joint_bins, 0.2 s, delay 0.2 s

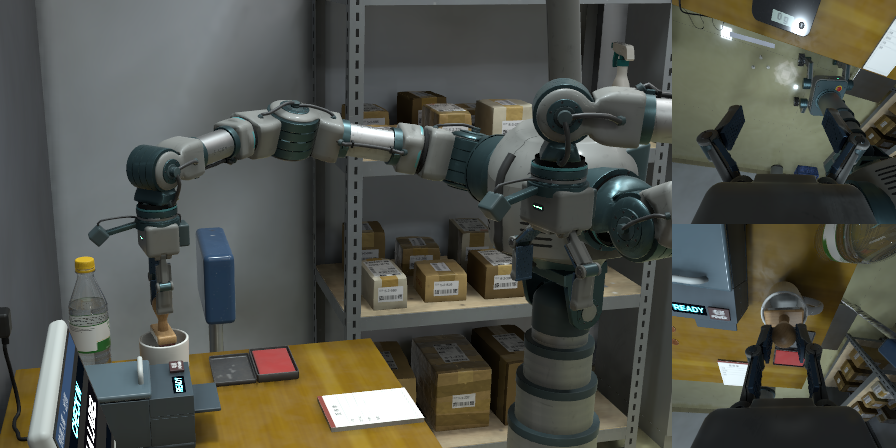R joints 111 22 -109 55 -72 86 -146, 661 -198 161, 0 -1 -100, -5 -100 1, 30. L joints 8 117 23 121 125 -93 38, 344 360 310, 0 0 -100, 0 -100 0, 96. Torso joints 251. Base. Camera 1028 1151 694, -43 -86 -28, -89 45 0

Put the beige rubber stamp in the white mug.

122 129 127 130 125 122 129 53 128 128 128 128 128 128 128 255 128 128 128 128
